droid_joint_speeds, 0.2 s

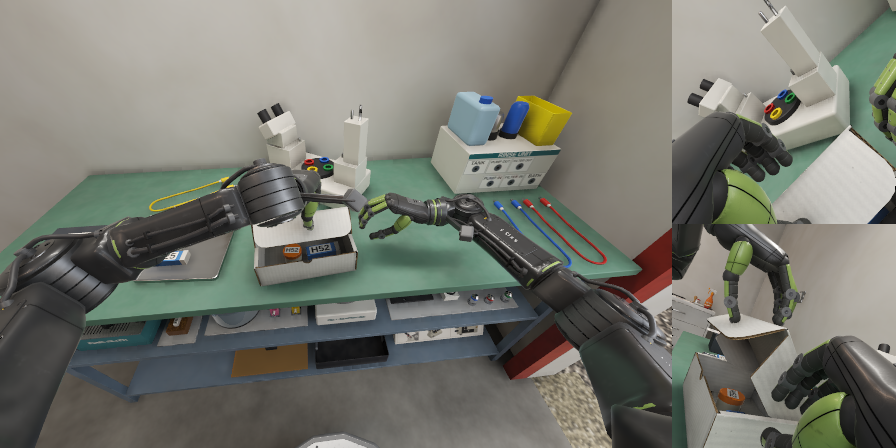R joints 50 42 -48 71 -36 63 108, 533 -133 98, -3 77 -64, 31 62 72, 24, tips 15 27 124, 21 65 125, 4 67 125, -13 66 122, -28 68 109. L joints 78 22 -70 113 32 -91 68, 517 -2 177, 30 -5 -95, -94 18 -30, 48, tips 15 -15 125, 21 -78 125, 4 -78 125, -12 -78 122, -27 -81 109. Torso joints 321. Base. Camera 105 -10 516, 73 -8 -68, -10 -99 0

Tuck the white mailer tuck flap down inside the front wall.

[0.68, -0.53, -0.31, -0.88, -0.51, 0.97, -0.67, 0.79, 0.000, -0.005, 0.000, 0.000, 0.008, 0.001, 0.000, -0.001, 0.000, 0.000, -0.012, 0.001, 0.000, -0.006, 0.000, 0.00, 0.00, 0.00, 0.00, 0.00, -0.01, 0.00, 0.50, 0.001, -0.005, -0.005, 0.000, 0.000, 0.000, 0.000, 0.000, 0.000, 0.000, 0.000, 0.000, 0.000, 0.000, 0.000, 0.000, 0.000, 0.000, 0.00]
